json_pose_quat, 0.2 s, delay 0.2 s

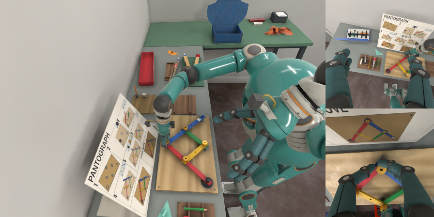R 529 65 54, 0 0 -100, -10 -99 0, 16, tips 0 -19 145, 12 4 141, -12 24 148. L 379 376 434, 68 -2 -74, 3 -100 6, 126, tips 0 75 145, 12 -74 147, -12 -74 147. Base. Camera 505 652 809, 3 -73 -68, -100 2 -6
{"right": {"position": [0.529, 0.065, 0.054], "rotation": [0.000, -0.999, 0.052, -0.001], "gripper": 0.016, "thumb": [0.000, -0.019, 0.145], "index": [0.012, 0.004, 0.141], "middle": [-0.012, 0.024, 0.148]}, "left": {"position": [0.379, 0.376, 0.434], "rotation": [0.021, 0.931, 0.026, 0.363], "gripper": 0.126, "thumb": [0.000, 0.075, 0.145], "index": [0.012, -0.074, 0.147], "middle": [-0.012, -0.074, 0.147]}, "base": [0.000, 0.000, 0.000]}

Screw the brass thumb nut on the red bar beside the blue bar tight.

{"right": {"position": [0.526, 0.064, 0.054], "rotation": [-0.001, -0.999, 0.052, 0.000], "gripper": 0.032, "thumb": [0.000, -0.024, 0.146], "index": [0.012, 0.027, 0.147], "middle": [-0.012, 0.023, 0.147]}, "left": {"position": [0.378, 0.376, 0.435]}}
